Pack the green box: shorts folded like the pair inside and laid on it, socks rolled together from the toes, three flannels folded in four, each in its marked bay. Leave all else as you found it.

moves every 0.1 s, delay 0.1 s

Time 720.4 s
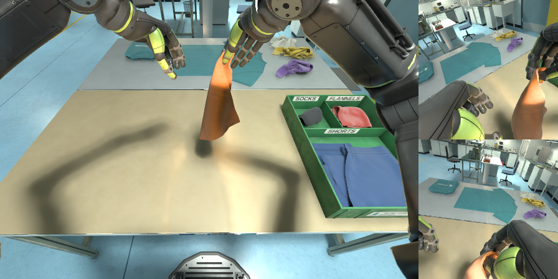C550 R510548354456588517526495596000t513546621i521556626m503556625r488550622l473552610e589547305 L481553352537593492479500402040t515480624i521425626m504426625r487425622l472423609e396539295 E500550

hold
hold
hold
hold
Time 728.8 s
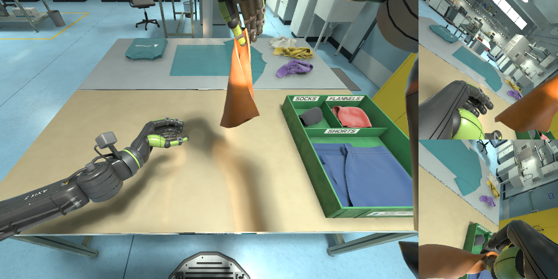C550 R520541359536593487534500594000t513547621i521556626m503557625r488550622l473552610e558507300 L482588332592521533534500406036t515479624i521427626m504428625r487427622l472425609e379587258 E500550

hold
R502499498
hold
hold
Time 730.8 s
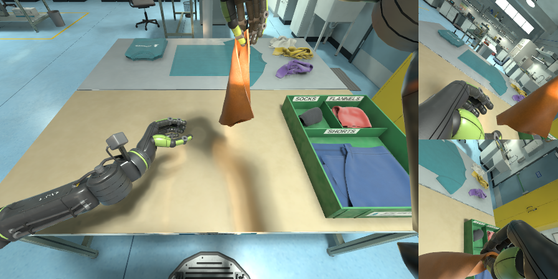C550 R520541362527596491555492583000t513547621i521556625m503557625r488550622l473552610e556506300 L484589333589523541542499409036t515479624i521427626m504428625r487427622l472425609e384592261 E500550

R502499501505509503500 L505498500500497501500
R502499501505510503500 L505499500500497501500
R502499501505510503500 L505499500500497501500
R502499501506510503500 L504499500499497501500
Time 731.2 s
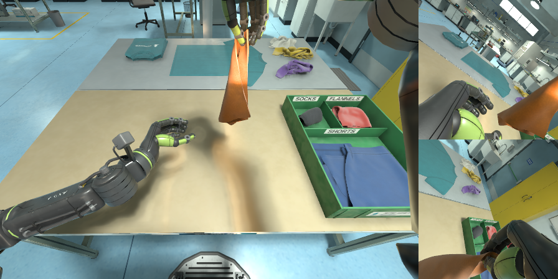C550 R520541363521598495567489574000t513547621i521556625m503557625r488550622l473552610e554506299 L485589333586524544546500411036t515479624i521427626m504428625r487427622l472425609e387595263 E500550

R502499501506510503500 L505498500499496500500
R502500502506511503500 L505499500500496501500
R502500502505511503500 L505499500500496501500
R501500501505511503500e491499498 L505499501500496501500
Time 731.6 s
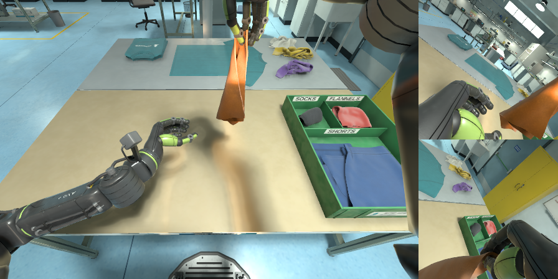C550 R520542364516599501578487561000t513547621i521556625m503557625r488550622l473552610e552507300 L487589334584525549550499414036t515479624i521427626m504428625r487427622l472425609e391598266 E500550

R501500501506511503500 L505499500500497501500
R502499501506511503500 L505499500500497501500e509504508
R502499501506511503500 L505499500499496501500e510504509
R502500502506511503500e496510506 L505499501499496501500
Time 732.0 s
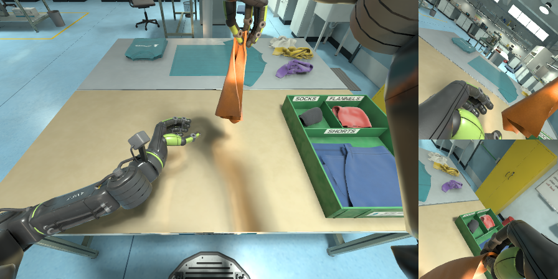C550 R520542366512599506587486547000t513547621i521556625m503557625r488550622l473552610e549507300 L488589335581526553555500416036t515479624i521427626m504428625r487427622l472425609e395601268 E500550

R502500502506510503500 L505498500500496501500
R502500501505510503500 L505499500500496501500
R501499501505510503500 L505499500500497500500
R501499500505511503500 L505499500500497500500
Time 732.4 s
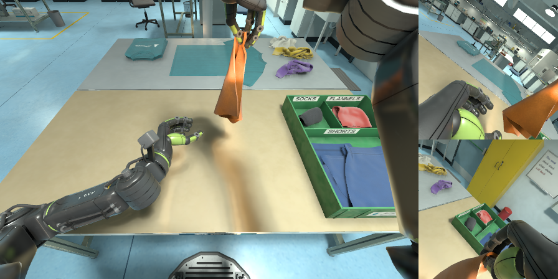C550 R520542367510599512593487533000t513547621i521556625m503557625r488550622l473552610e548510301 L490589335578527557559500419036t515479624i521427626m504428625r487427622l472425609e400604271 E500550

R501500501506510503500 L505499500499496501500
R501500501506510503500e493501499 L505498500499497501500
R502500501505510503500 L505498500500497501500
R502499501505509503500 L504499500500497501500
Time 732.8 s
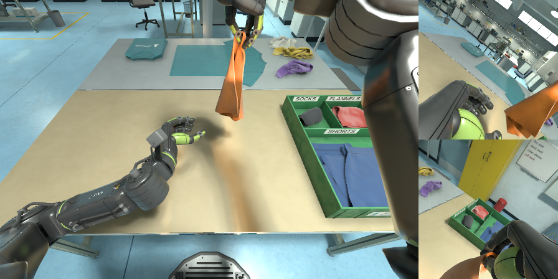C550 R520543368507598519598490516000t513546621i521556625m503557625r488550622l473552610e545511302 L491589336574529561564499423036t515479624i521427626m504428625r487427622l472425609e404606273 E500550

R501500501505508503500e493501499 L504499500500497501500
R501500500504508503500 L504499500500497500500
R501499500504508502500 L504499500500497500500
R502499500504508502500 L504499500500497501500
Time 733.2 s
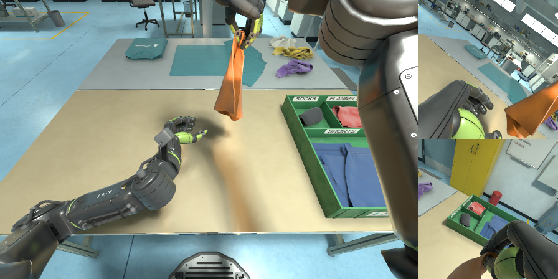C550 R520543370506597525600493504000t513546621i521556625m503557625r488550622l473552610e543511301 L492588337571529564567500425036t515479624i521427626m504428625r487427622l472425609e409608274 E500550

R502499500504507502500e493501499 L504499500500498501500
R501500500504506502500 L504499499499498501500
R501499500503506502500 L503498499500498500500
R501499500503506502500 L503498500500498500500
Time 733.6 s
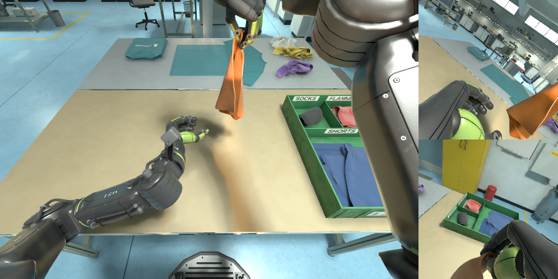C550 R520543371506595530600496491000t513546621i521556625m503557626r488550622l473552610e540511301 L494588337568531566570500428036t515479624i521427626m504428625r487427622l472425609e412609276 E500550

R501499500503505502500
R501500499502504501500 L503499499500499501500
R502500499501503501500e495500499 L502499499
L502499499500499500500
